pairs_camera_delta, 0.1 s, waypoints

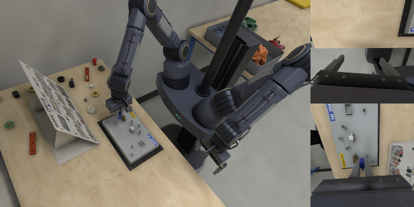R -174 52 1010, -15 62 77, -79 39 -47, 13. L 217 237 887, -14 63 77, -52 -71 48, 110. Base. Camera 1791, 15 -63 -77

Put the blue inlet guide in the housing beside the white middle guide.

R: position x=+90 y=+69 z=-47 rotation rx=-0.1 ry=-0.3 rz=-0.5 grip=-13 | L: position x=+0 y=+0 z=+0 rotation rx=+0.0 ry=-0.1 rz=+0.0 | base forward=+0 left=+0 turn_left=+0.0
